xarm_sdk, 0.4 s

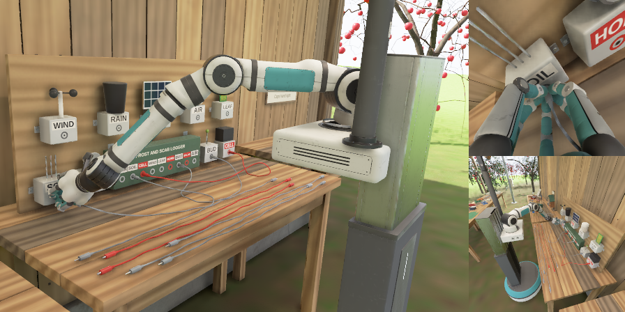R 738 471 57, 87 0 -50, -50 0 -87, 11, tips 0 -11 141, 13 -2 147, 10 12 144, -9 11 144, -12 -2 146. Base. Camera -370 1099 514, 58 -78 -25, -79 -60 6
arm.set_servo_cartesian([738.0, 471.1, 56.9, -120.0, -0.1, -90.0])
arm.set_gripper_position(60)
arm.move_thumb(0.0, -11.1, 140.9)
arm.move_index(13.2, -1.6, 146.6)
arm.move_middle(9.6, 11.9, 144.3)
arm.move_ring(-9.0, 11.2, 143.8)
arm.move_little(-11.7, -2.2, 145.8)
base.move(0.0, 0.0, 0.0)

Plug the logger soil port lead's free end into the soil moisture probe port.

arm.set_servo_cartesian([712.7, 470.9, 62.3, -120.1, -0.2, -89.5])
arm.set_gripper_position(83)
arm.move_thumb(0.0, -14.5, 140.9)
arm.move_index(14.6, -2.6, 145.5)
arm.move_middle(10.8, 13.6, 143.3)
arm.move_ring(-10.2, 12.6, 142.5)
arm.move_little(-14.5, -3.4, 144.7)
base.move(0.1, 0.1, 0.0)
